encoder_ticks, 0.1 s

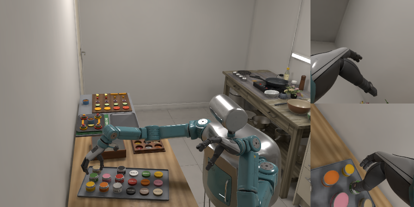R joints 86 34 -48 59 51 -75 14, 720 -331 111, -1 0 -100, 100 0 -1, 60, tips 15 9 124, 24 84 125, 7 84 125. L joints 93 36 -16 144 23 -115 38, 455 260 468, 88 9 -46, -45 -8 -89, 96, tips 15 12 123, 21 -106 124, 4 -106 125. Torso joints 218. Base. Camera 1036 1012 1059, -41 -83 -38, -90 44 3
3032,2431,1507,2715,2627,1197,2213,60,15,9,124,24,84,125,7,84,125,3111,2458,1871,3685,2313,739,2482,96,15,12,123,21,-106,124,4,-106,125,218,0,0,2048

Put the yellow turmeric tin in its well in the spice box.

3047,2358,1494,2607,2603,1252,2192,60,15,9,124,23,84,125,7,84,125,3111,2457,1871,3685,2313,738,2482,96,15,12,123,21,-106,124,4,-106,125,218,0,0,2048
